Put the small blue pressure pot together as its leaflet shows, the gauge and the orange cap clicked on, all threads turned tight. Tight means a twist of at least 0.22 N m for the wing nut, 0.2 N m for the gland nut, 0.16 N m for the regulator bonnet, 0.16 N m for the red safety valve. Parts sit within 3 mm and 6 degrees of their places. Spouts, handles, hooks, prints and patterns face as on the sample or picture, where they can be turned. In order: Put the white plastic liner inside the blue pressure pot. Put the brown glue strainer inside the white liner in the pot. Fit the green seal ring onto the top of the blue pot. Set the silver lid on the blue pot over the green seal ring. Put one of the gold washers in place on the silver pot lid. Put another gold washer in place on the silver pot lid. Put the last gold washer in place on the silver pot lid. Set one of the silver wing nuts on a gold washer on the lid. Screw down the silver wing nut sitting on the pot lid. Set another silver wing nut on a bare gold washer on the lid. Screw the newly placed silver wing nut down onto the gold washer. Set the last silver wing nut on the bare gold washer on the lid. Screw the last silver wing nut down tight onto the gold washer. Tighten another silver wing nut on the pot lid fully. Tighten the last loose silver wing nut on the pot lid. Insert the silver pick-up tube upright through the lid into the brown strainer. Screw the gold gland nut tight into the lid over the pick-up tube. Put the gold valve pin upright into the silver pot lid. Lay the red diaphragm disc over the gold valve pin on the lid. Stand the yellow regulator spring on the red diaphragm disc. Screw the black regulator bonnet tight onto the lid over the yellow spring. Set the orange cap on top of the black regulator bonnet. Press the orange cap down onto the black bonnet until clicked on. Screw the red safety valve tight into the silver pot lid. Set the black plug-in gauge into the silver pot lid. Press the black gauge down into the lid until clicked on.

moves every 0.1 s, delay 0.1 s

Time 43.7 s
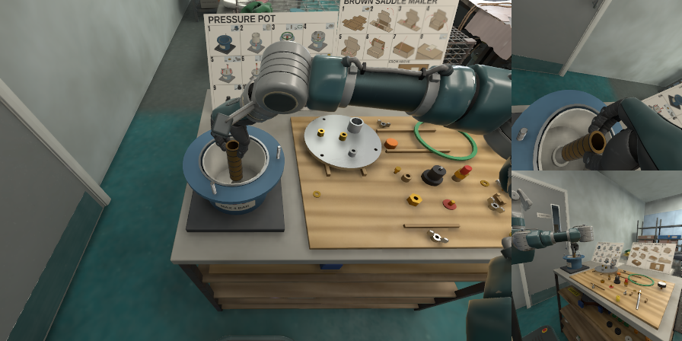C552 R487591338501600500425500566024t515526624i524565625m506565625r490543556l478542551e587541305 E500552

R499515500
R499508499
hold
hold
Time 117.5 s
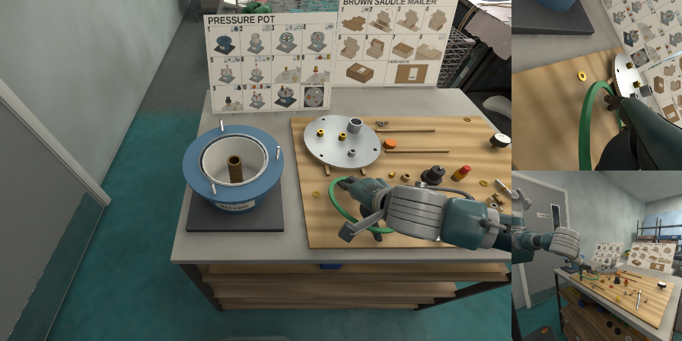C552 R564627321529596505471504596096t517477619i524633608m504628620r490540566l478539560e624552253 E500552

Rt502520505m500502500
Rt501511502i501501499
Rt496508500
Rt498508499
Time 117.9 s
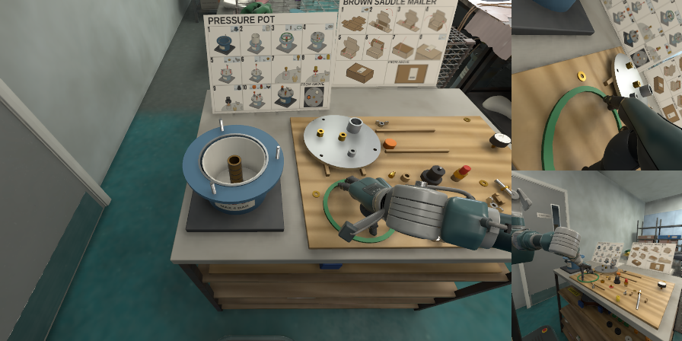C552 R564627321529596504471504596096t518495624i525631610m504630619r490540566l478539560e624552253 E500552

Rt501511499
Rt504512498
Rt504507499
Rt502496500
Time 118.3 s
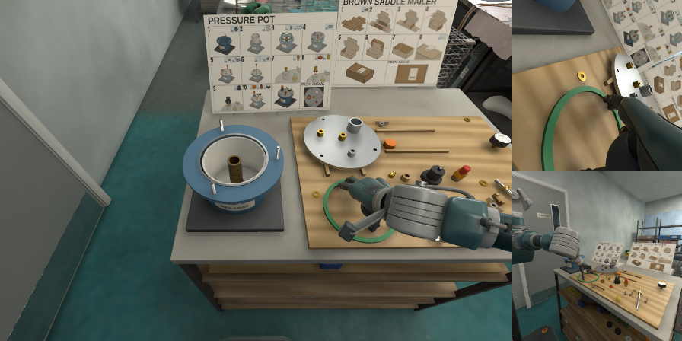C552 R564627321529595504471505596096t516505623i525630610m504630619r490540566l478539560e624552253 E500552

Rt500487499
R499500500t500485499
R499495499t500485498
R499489498t502491500
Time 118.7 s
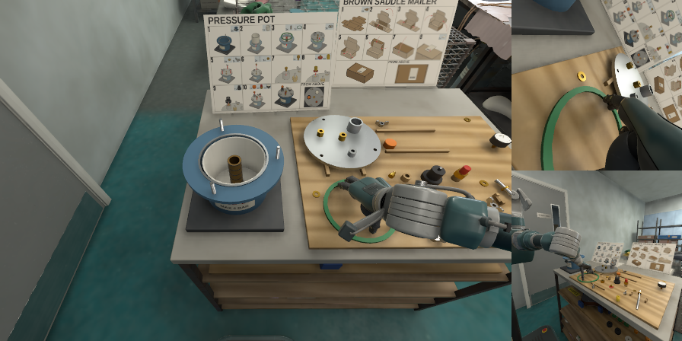C552 R564627321529596504471504596096t517495622i525630610m504630619r490540566l478539560e624552253 E500552

R499487499t502501502
R499489499t501507502
Rt500507502
R499498499t500504501
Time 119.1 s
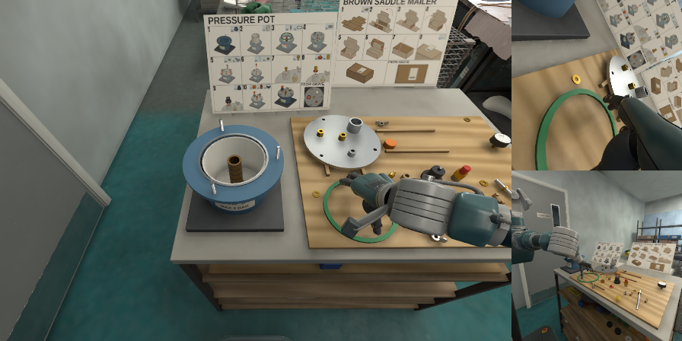C552 R564622321529596505471504596096t519490624i525630610m504630619r490540566l478539560e624551251 E500552

hold
hold
Ri499499501m500499501
Rt499498500i496493505m500478506
Rt498496499i493484510m500440499
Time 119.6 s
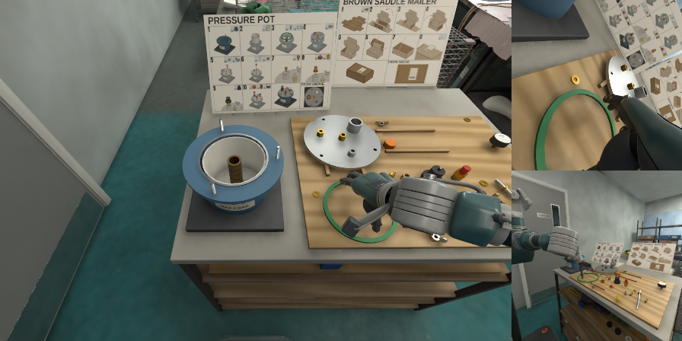C552 R564622321529596505471504596096t519494625i524630611m504629620r490540566l478539560e624551251 E500552

Rt497495499i492479512m501421469
Rt498495499i495482509m502442454
Rm502474461
hold
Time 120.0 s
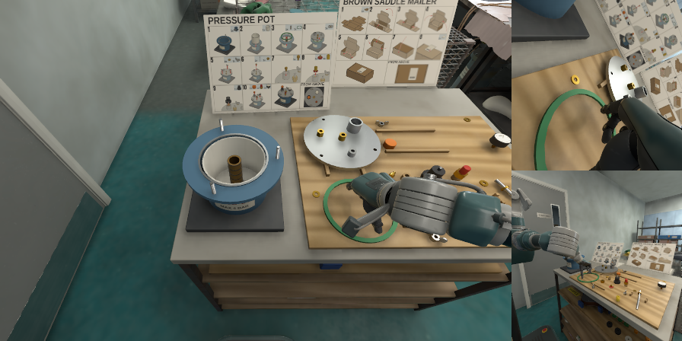C552 R564622321529596505471504596075t516489623i516609622m505549595r490540566l478539560e624551251 E500552

Rm500498493
Rm500500495
hold
hold
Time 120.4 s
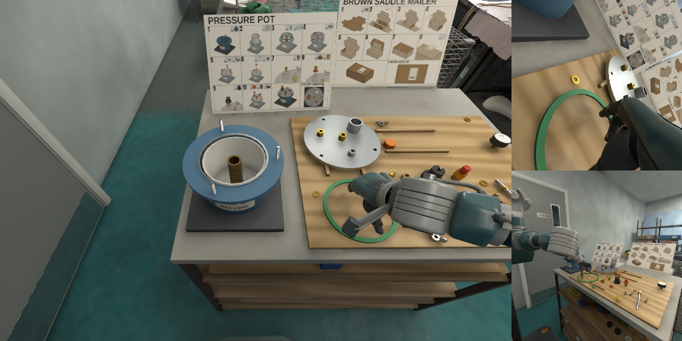C552 R564622321529596505471504596072t516488623i516606624m506544575r490540566l478539560e624551251 E500552

hold
R502494498500499501500t499506502i499493502
R505490497500499503500t499512502i499488502
R511494494500498507500t500514501i500485499
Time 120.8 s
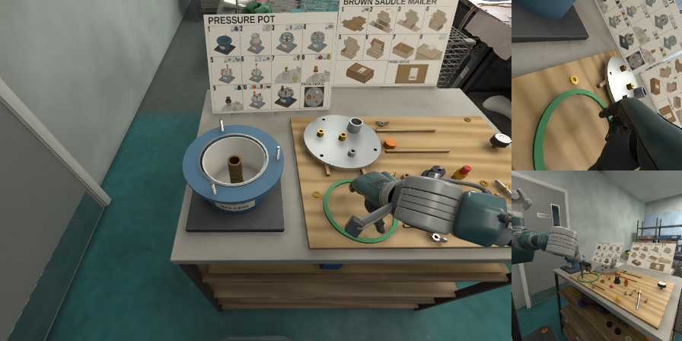C552 R565620321528596505471504595067t515491624i515602625m506544574r490540566l478539560e625551249 E500552

R517501489499496510500i500489495
R519505481499494513500t500507496i500490489e500509440
R516507474499494514500t500508491i501489484e496511438
R510508472500495513500t500512483i501489487
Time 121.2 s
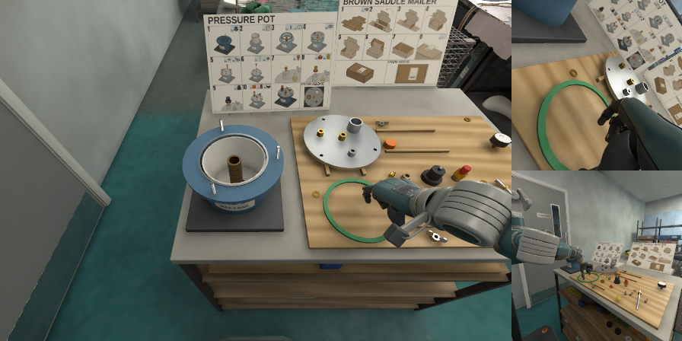C552 R572622314509599504463500593040t515507621i515581615m506544574r490540566l478539560e625555224 E500552

R506509474500496510500i501490493
R503511482499498506500t501510491i501490499
R500510492t501510497i501490500
R499506498500499501500t502510499i501495500
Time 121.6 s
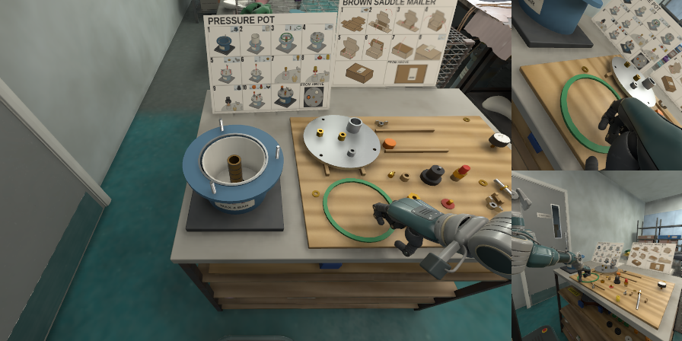C552 R574625306499600504460496592023t516518607i517570608m506544574r490540566l478539560e623555213 E500552

R499502499500499500500t501506500i500499500
Rt500503498i501494497m500500499r500500499l500500499
Rt499495500i500498500m500500501r499500500l501500500
R498500500t500500499m500500501
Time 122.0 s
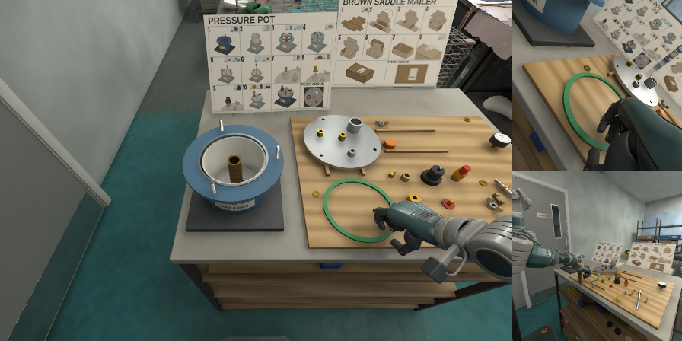C552 R574627306499600504459496591012t517526606i518564607m506544573r490540566l478539559e623555213 E500552

Rt501503500m500500501r500500501
hold
Ri500497499
Rt500511496i502488494m500500497r500500498l500500498
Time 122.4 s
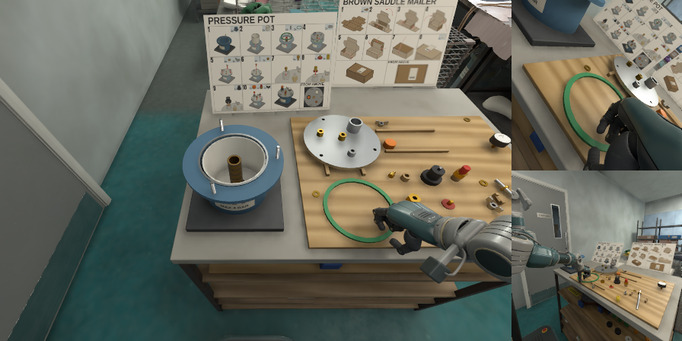C552 R574627306499600504459496591010t518528606i518564608m506544574r490540566l479539560e623555213 E500552

Rt500501500i500501500m500500499r499500500l499500500
Rt500499501i499504502m500500501l500500501
Ri499507503m500500502r500500501l500500501
hold
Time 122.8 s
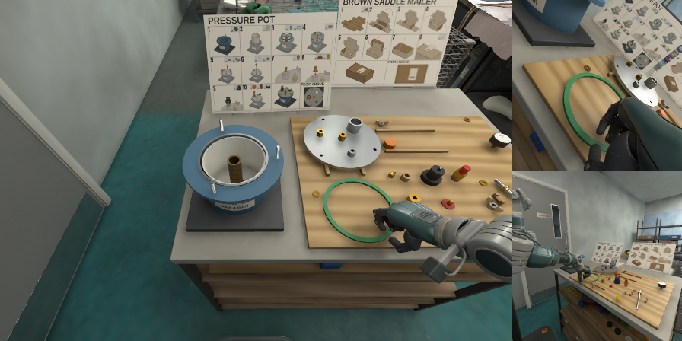C552 R574627306499600504459496591008t518531606i518564608m506543574r490540566l478539560e623555213 E500552

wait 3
R498500500
hold
hold
R499500500
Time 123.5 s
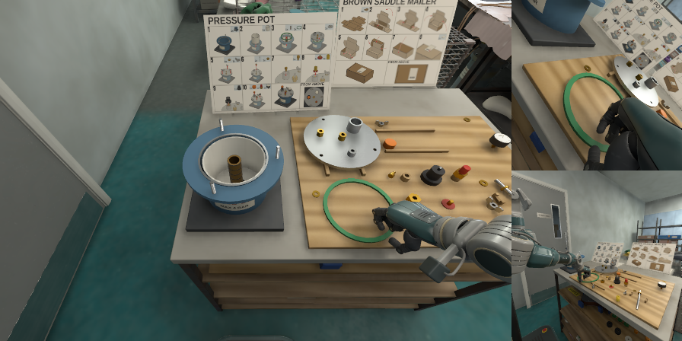C552 R574627306499600504459496591009t518529606i518565608m506544574r490540566l478539560e623555213 E500552

hold
R499501500
R499505500
R499509499499500500500
R499510499
R499509500
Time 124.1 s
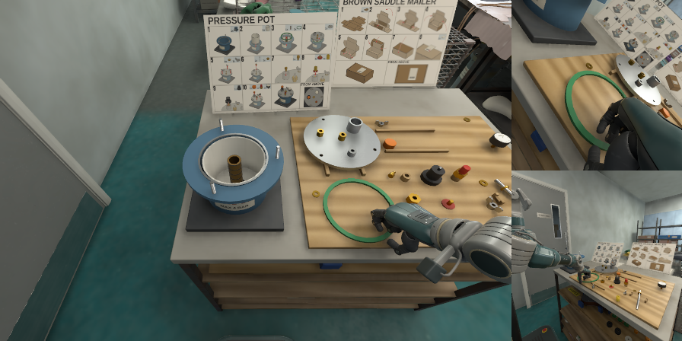C552 R574629306498600503459497591009t518529606i518565608m506544574r490540566l478539560e623555214 E500552

R498505500
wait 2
Rt500502501i500497500
Rt500504501i500495500
hold
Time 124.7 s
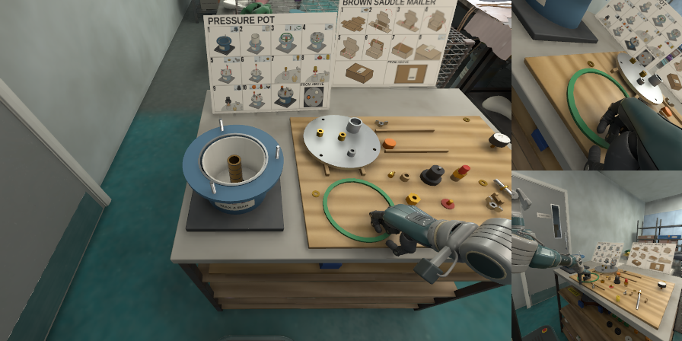C552 R574631306499600503459497591009t517530606i518565608m506544574r490540566l478539560e624555216 E500552

Ri501495500
Rt501504500i501495500
Ri501495500
Ri500495500
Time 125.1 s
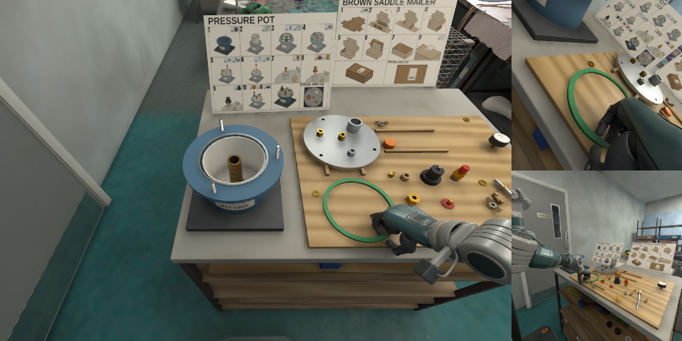C552 R574631306499600503459497591005t517531606i519559608m506544574r490540566l478539560e624555216 E500552

Rt500504500i500495500
hold
Rt500499500i500499500
Rt501509495i502491494m500500498r500500498l500500499
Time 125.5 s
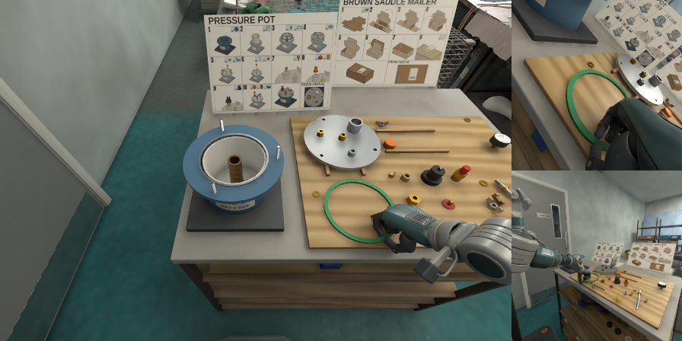C552 R574630306498600503459496591000t517534606i519555608m506543574r490540566l478539560e624555216 E500552

Rt503519489i504483488m500500497r500500497l501500497
Rt504525484i505478483m500500497
Rm500500497r500500497l501501497
Rt504525483i506476482m500500497r500500497l501501497
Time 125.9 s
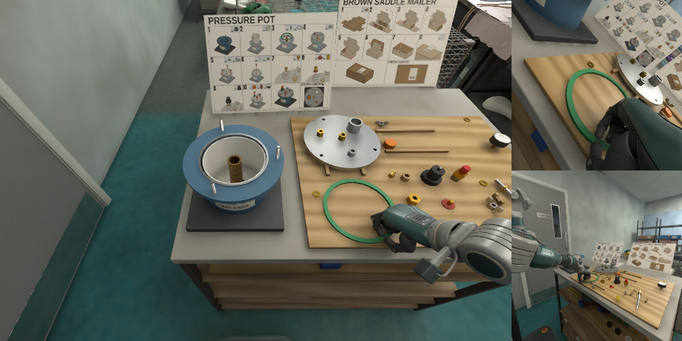C552 R574631306498600503459496591000t517535606i519555607m506544571r490540563l479539557e624555216 E500552

Ri506476481m500500497
Rt504525482m500500497r500500497l500500498
R500502499
R500498499m500500497r500501497l500500498
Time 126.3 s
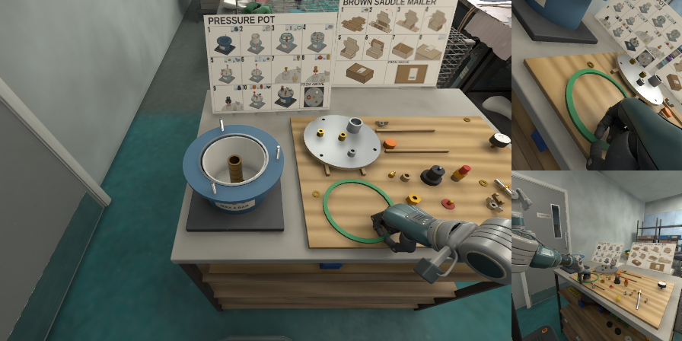C552 R574630306498600503459496591000t517536606i519554608m507544568r490540560l479540554e624555216 E500552

R500493499
R498485499501500500500t504525481m500500497r500501498l500501498e497504490
R498479499502500500500
R499474499502500501500
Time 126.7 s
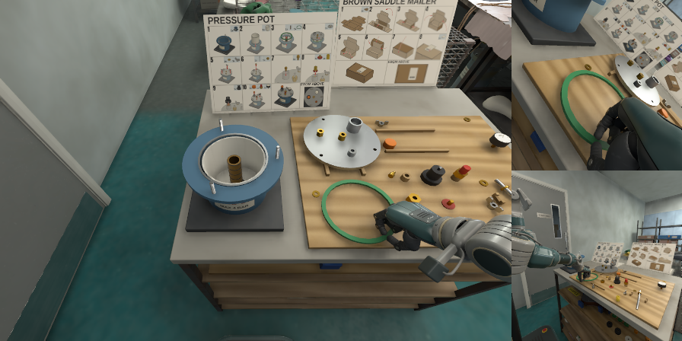C552 R574625306498600504459496591000t516536606i519554609m507544564r490541557l478541552e623556212 E500552

R499473499502500501500i506476478m500501499r499501499l500501499
R499477500502500501500
R498481500
R498486500501500500500
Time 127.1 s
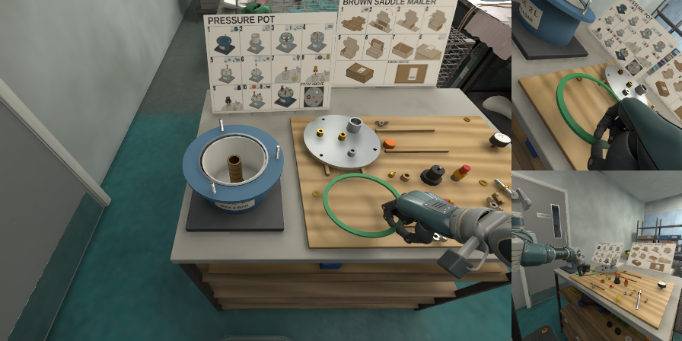C552 R574615306497600507459493591000t516536606i519554609m507545563r490542556l478542551e621555208 E500552

R499491500
R499496500
hold
hold
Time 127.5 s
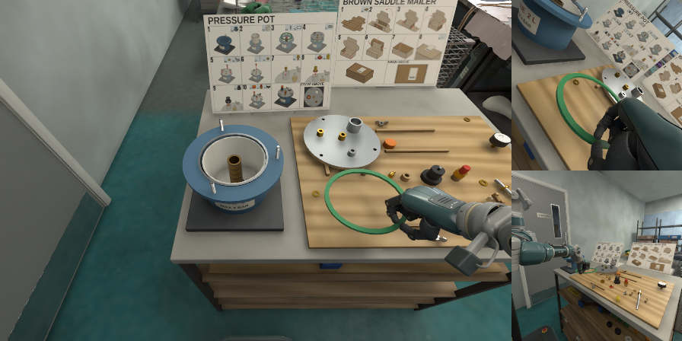C552 R574612306497600507459492591000t516536606i519554609m507545563r490542556l478542551e621555207 E500552

R499493500
R499486500e499504495
R498478500e499504496
R496471501e500505499
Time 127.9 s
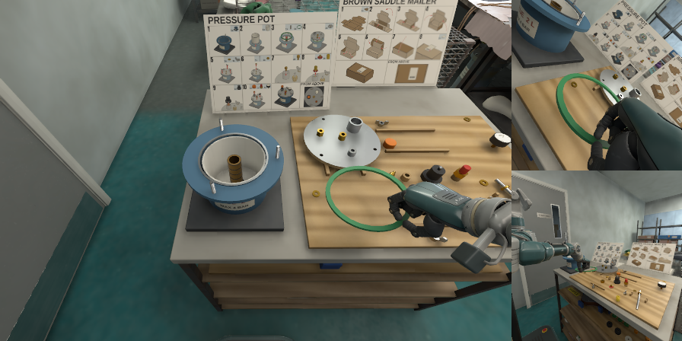C552 R574608306497600507459492591000t516536606i519554609m507545563r490542556l478542551e621556207 E500552

R491464505500499501500
R484460510500498501500
R474462517500497500500
R465467523500496500500
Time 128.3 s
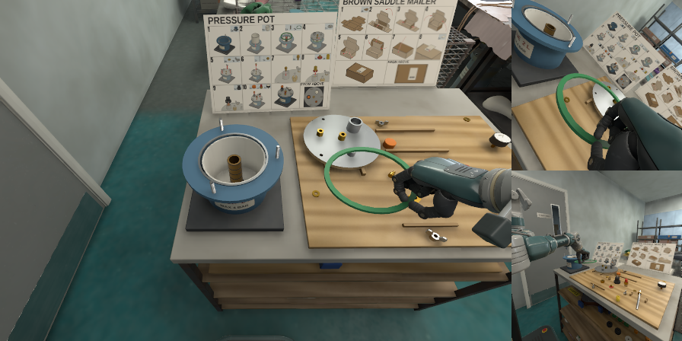C552 R569592309496600507458492590000t516536606i519554609m507545563r490542556l478542551e622556211 E500552

R458475527500496500500
R455481527500496500500
R452483524500495500500
R451483521500495500500t506524482i506476477r500501499
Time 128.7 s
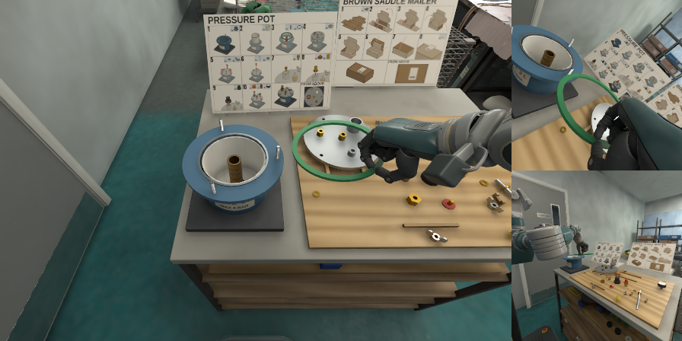C552 R551582320496600507452493587000t516536606i519554609m507545563r490542556l478542551e626550237 E500552

R450482516501495500500e487480556
R448482511501495501500e483478551
R447482506501495501500e479478548
R447484502500495500500
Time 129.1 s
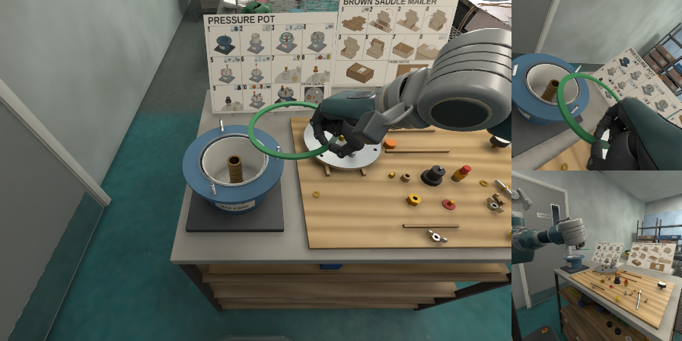C552 R529575327496600506446492583000t516536606i519554609m507545563r490543556l478542551e620541263 E500552

R448488499500495500500
R451495498501495500500
R461508498501496500500
R472521497e484502521
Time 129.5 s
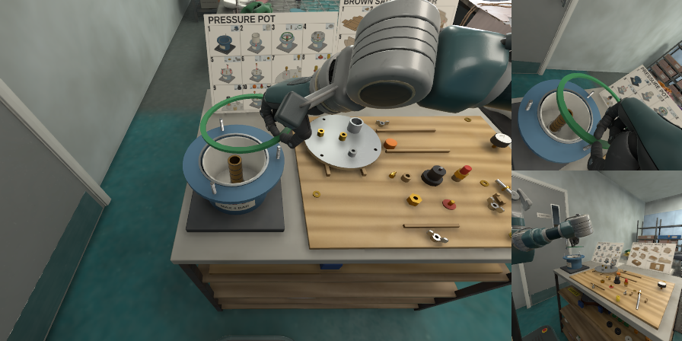C552 R506572326496600506439492579000t516536606i519554609m507545563r490543556l478542551e606532287 E500552

R485526498500499501500e492507511
R493525498
R498519498
R499512498
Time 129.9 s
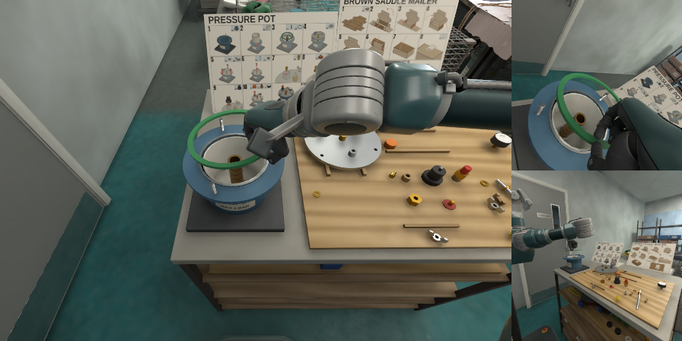C552 R502582326495600506438492578000t516536606i519554609m507545563r490543556l478542551e603535290 E500552

R499505499
hold
hold
hold
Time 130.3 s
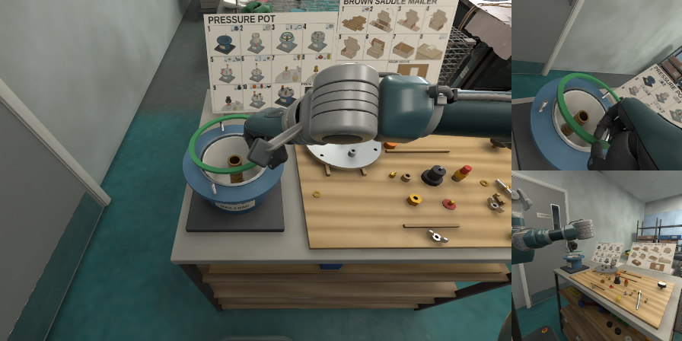C552 R502584326495600506438492578000t516536606i519554609m507545563r490543556l478542551e603537291 E500552

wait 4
R499507498t506524483
R499514497
R499519498
R499520499
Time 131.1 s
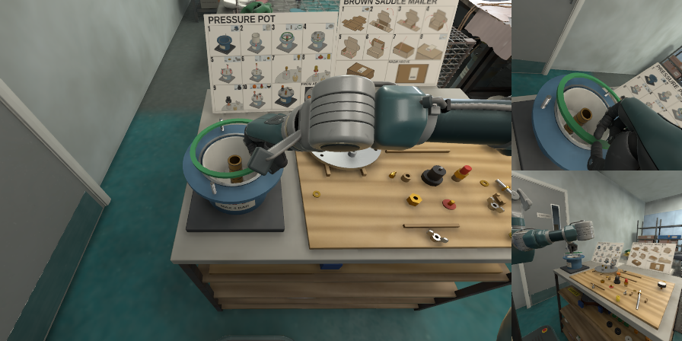C552 R502588326495600506438492578000t516536606i519554609m507545563r490543556l478542551e603538291 E500552

R499517498
R499514497
R500511497
R501509498
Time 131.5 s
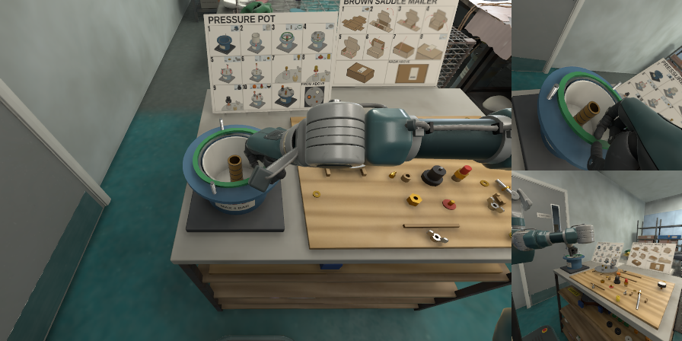C552 R502595325495600506438492578000t516536606i519554609m507545563r490543556l478542551e603543292 E500552

R500505498
R499502499500500499500
hold
hold
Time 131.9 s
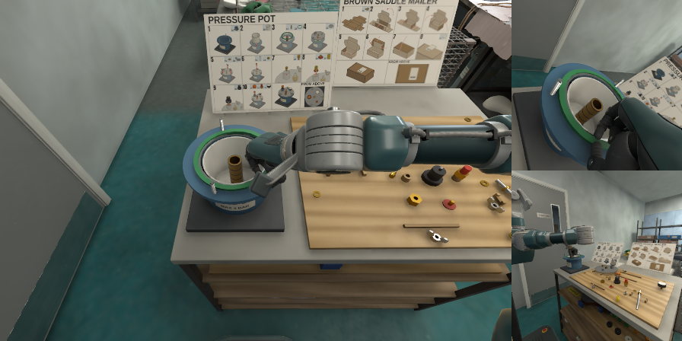C552 R503597325495600506438492578000t516536607i519554609m507545563r490543556l478542551e603544292 E500552

hold
hold
hold
R498499499
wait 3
R499500499t504514493i503486490
Rt500499500i500499500
Ri500501500
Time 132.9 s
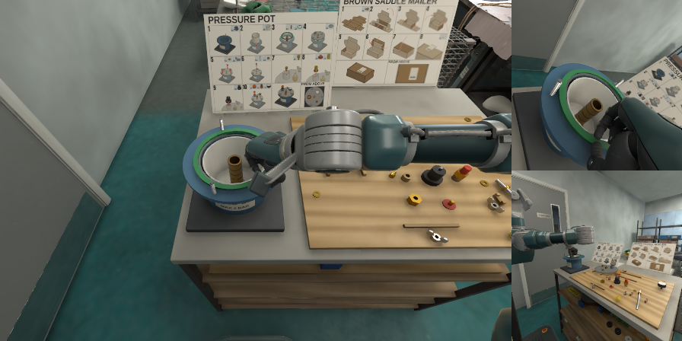C552 R503597325495600506438492578000t516536607i519554609m507545563r490543556l478542551e603544292 E500552

Rt500498500i500502500
Rt500498500i500503500
Rt500496500i499507500m500499503r500499502l500499501
Rt501493501i499509499m500500506r500498506l501498505
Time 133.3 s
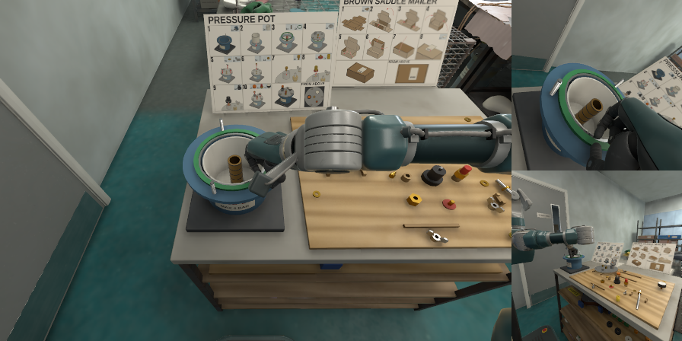C552 R503597325495600506438492578001t516534607i519556609m507545563r490543556l478542551e603544292 E500552

Rt501496500m500500506r500499504l500499504
Rm500500506r500499503l501498504
Rm500499505r500499505l501499504
Rm500499504l501499504
